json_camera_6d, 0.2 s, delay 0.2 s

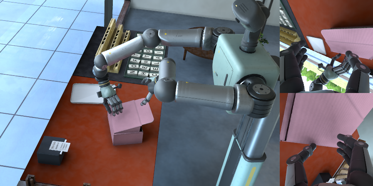R -144 99 1879, 28 94 21, 59 0 -81, 58, tips 0 -38 144, 23 38 147, 0 38 147, -23 38 147. L 28 1 1870, -46 38 81, -18 85 -50, 110, tips 0 64 145, 23 -63 146, 0 -63 147, -23 -63 146. Base. Camera 1344, 8 -79 -60
{"right": {"position": [-0.144, 0.099, 1.879], "rotation": [0.754, -0.352, 0.555, 0.593, -0.001, -0.805], "gripper": 0.058, "thumb": [0.000, -0.038, 0.144], "index": [0.023, 0.038, 0.147], "middle": [0.000, 0.038, 0.147], "ring": [-0.023, 0.038, 0.147]}, "left": {"position": [0.028, 0.001, 1.870], "rotation": [0.869, 0.377, 0.321, -0.183, 0.847, -0.499], "gripper": 0.110, "thumb": [0.000, 0.064, 0.145], "index": [0.023, -0.063, 0.146], "middle": [0.000, -0.063, 0.147], "ring": [-0.023, -0.063, 0.146]}, "base": [0.000, 0.000, 0.000]}

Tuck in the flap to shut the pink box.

{"right": {"position": [-0.142, 0.106, 1.885], "rotation": [0.751, -0.351, 0.558, 0.591, -0.018, -0.807], "gripper": 0.078, "thumb": [0.000, -0.058, 0.145], "index": [0.023, 0.038, 0.147], "middle": [0.000, 0.038, 0.147], "ring": [-0.023, 0.038, 0.147]}, "left": {"position": [0.054, 0.059, 1.925], "rotation": [0.869, 0.376, 0.320, -0.182, 0.847, -0.499], "gripper": 0.110, "thumb": [0.000, 0.064, 0.145], "index": [0.023, -0.063, 0.146], "middle": [0.000, -0.063, 0.147], "ring": [-0.023, -0.063, 0.146]}, "base": [0.000, 0.000, 0.000]}
